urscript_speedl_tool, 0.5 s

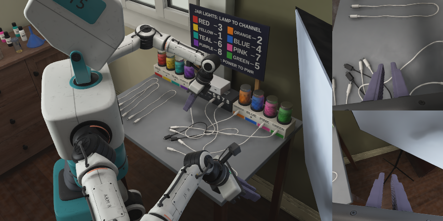R 188 848 632, 62 76 17, 27 0 -96, 17. L 15 940 1190, -40 91 12, 50 11 86, 17. Base. Camera 1801, -5 62 78, 100 9 0

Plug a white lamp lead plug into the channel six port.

speedl(in_tool([0.000, 0.000, 0.000, 0.00, 0.00, 0.00]), a=5) # right
rq_move(222) # right
speedl(in_tool([-0.045, -0.080, 0.001, 0.36, 0.40, -0.94]), a=5) # left
rq_move(222) # left
set_base([0.000, 0.000, 0.000])
